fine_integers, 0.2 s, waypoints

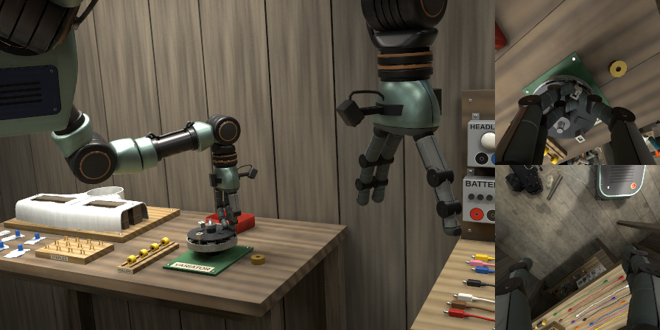R 447 -432 1121, 0 0 -100, 0 100 0, 126, tips 0 -75 146, 12 74 147, -12 74 147. L 508 341 883, 1 0 -100, 3 -100 0, 1, tips 0 10 145, 12 -13 147, -12 -5 145. Base. Camera 28 -981 1323, 37 91 -21, 92 -39 -7
44719,-43172,112067,1,-31401,-28,12610,0,-7489,14558,1152,7362,14674,-1151,7362,14674,50839,34096,88319,31388,404,90,142,0,969,14546,1151,-1272,14707,-1151,-494,14494,0,0,0

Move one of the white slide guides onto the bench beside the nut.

44751,-43069,112094,-2,-31411,-13,12610,0,-7487,14559,1152,7361,14675,-1152,7360,14675,50901,34144,89155,31390,407,97,0,0,575,14346,1152,-571,14470,-1151,-495,14594,5,-5,-6
